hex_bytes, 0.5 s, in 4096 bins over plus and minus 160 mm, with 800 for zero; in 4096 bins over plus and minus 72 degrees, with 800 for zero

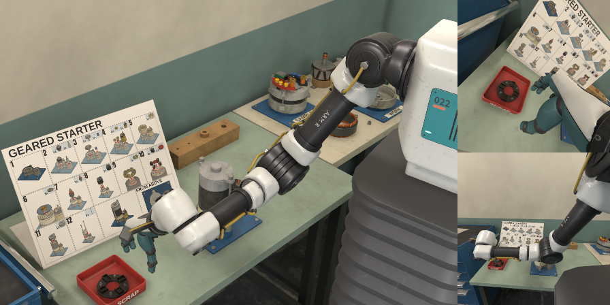R -149 1001 1066, -1 100 0, -65 0 76, 71, tips 15 4 124, 24 90 126, 6 90 125, -10 40 66, -21 39 60. Base. Camera 1107, 3 56 83, 100 -5 0

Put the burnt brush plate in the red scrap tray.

6436BC7518037FC78740D800800800800800800800800800800800800800800800800800800
